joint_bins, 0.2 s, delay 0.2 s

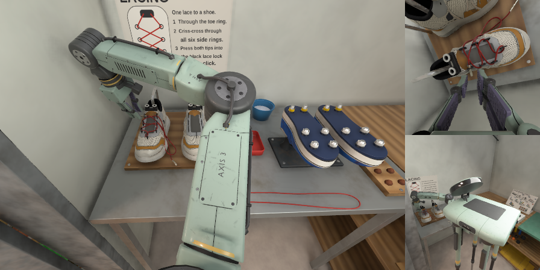R joints 35 110 -83 85 90 -98 -2, 825 44 155, 26 -21 -94, -75 57 -33, 20. Torso joints 600. Base. Head -17 41. Camera 236 -25 517, 72 -22 -66, -29 -96 0

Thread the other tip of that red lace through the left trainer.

128 127 128 128 127 128 128 0 128 128 128 128 128 128
